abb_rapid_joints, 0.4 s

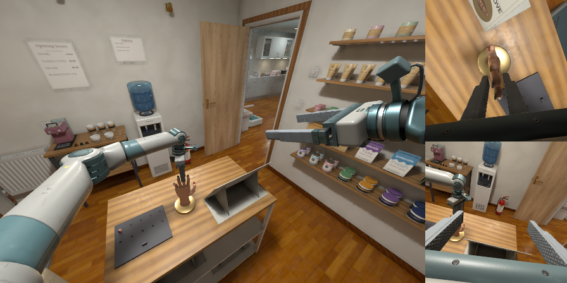R joints 73 51 -23 144 -106 89 39, 525 -185 670, 76 50 -41, 59 -80 12, 128. L joints 81 29 -88 73 84 -86 148, 717 205 252, -3 -1 -100, -97 -25 3, 29. Torso joints 891. Base. Camera 147 4 840, 85 5 -52, 6 -100 0
T_ROB_R: MoveAbsJ [73.0,51.2,-23.2,143.6,-105.6,88.6,39.0], vmax, fine, tool0;
T_ROB_R: g_MoveTo 128.0;
T_ROB_L: MoveAbsJ [80.6,28.8,-87.7,72.7,84.2,-86.3,148.2], vmax, fine, tool0;
T_ROB_L: g_MoveTo 28.5;
Set_torso [891.0];
Set_base [0.0,0.0,0.0];

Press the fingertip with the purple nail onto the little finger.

T_ROB_R: MoveAbsJ [73.0,51.3,-23.2,143.6,-105.6,88.6,39.1], vmax, fine, tool0;
T_ROB_L: MoveAbsJ [84.0,30.3,-86.1,75.3,86.3,-90.3,149.2], vmax, fine, tool0;
Set_base [-0.1,0.0,0.0];
